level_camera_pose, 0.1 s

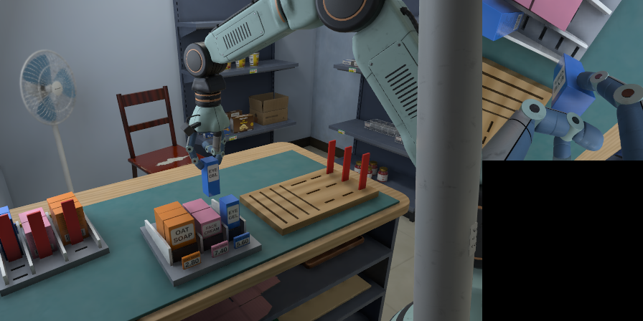R -82 349 800, -1 100 1, -53 -2 84, 38, tips 0 28 102, 23 12 149, -23 12 149. Base. Camera 1378, -1 40 92, 100 3 0
R479587450499600501447498584038t500500500i500500500m500500500 B500500500

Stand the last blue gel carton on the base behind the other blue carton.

R483584439500600500447500585023i495500499m505500499
